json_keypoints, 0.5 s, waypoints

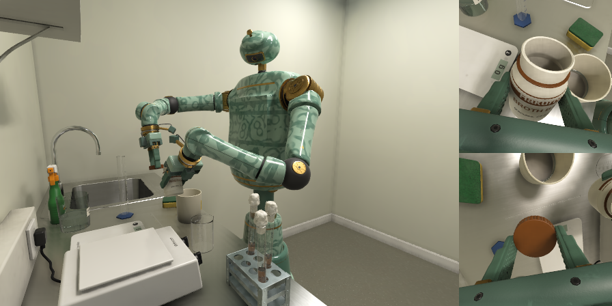R 469 -96 217, -3 23 -97, -2 97 23, 53. L 451 55 180, 20 -64 -74, -98 -19 -10, 61. Camera 697 823 406, -52 -84 -15, -85 53 0
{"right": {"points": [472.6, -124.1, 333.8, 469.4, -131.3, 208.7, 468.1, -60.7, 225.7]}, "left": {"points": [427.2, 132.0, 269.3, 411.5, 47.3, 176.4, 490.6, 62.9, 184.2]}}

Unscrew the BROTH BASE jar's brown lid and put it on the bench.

{"right": {"points": [481.3, -215.5, 224.3, 478.6, -244.3, 103.7, 483.9, -181.8, 104.9]}, "left": {"points": [389.3, 225.3, 243.9, 427.1, 156.5, 146.4, 485.8, 172.8, 183.9]}}
